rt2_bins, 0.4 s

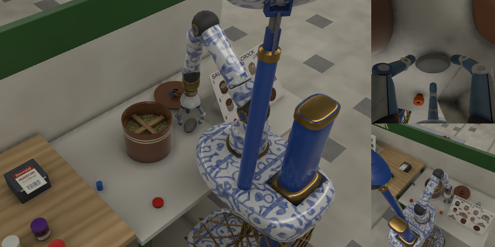R 441 -66 56, 0 0 -100, -8 -100 0, 81, tips 0 -49 147, 42 24 146, -42 24 147. Base. Camera -578 931 1381, 52 -50 -69, -67 -74 2

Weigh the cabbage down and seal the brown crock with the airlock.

0 128 128 101 128 128 129 108 128 128 128 128 128 128 128 128 128 128 128 128
